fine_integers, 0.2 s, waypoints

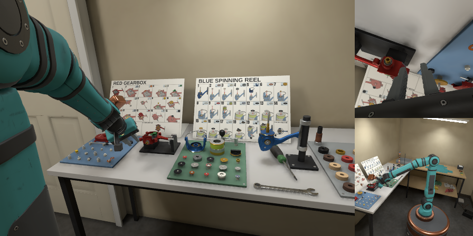R 680 230 62, 66 1 -75, -43 82 -37, 26. Base. Camera -18 -216 430, 89 31 -33, 31 -95 -7
68035,23009,6214,-7331,23268,-2634,2573,0,0,0

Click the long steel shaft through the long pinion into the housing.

69722,28450,6027,-11690,23978,-2819,2573,-2,-2,-1
